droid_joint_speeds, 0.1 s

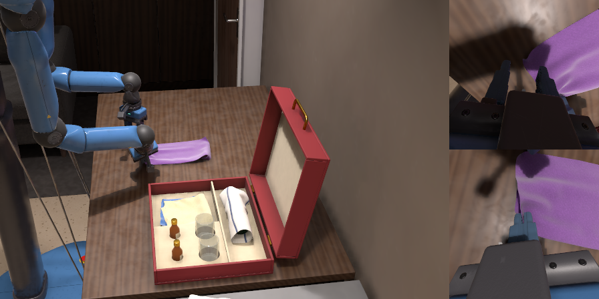R joints -23 -4 80 39 -67 -103, 361 46 27, -4 62 -79, 92 32 21, 2. L joints -11 -15 105 0 -90 62, 337 166 56, 0 0 -100, 78 -62 0, 42. Torso joints 812. Base. Camera 366 -1736 1172, 14 84 -53, 99 -16 1

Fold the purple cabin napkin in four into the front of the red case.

[0.00, 0.00, 0.00, 0.00, 0.00, 0.00, 1.00, 0.02, -0.03, -0.10, 0.02, 0.17, -0.02, 0.56, -0.001, 0.000, 0.000, 0.00]
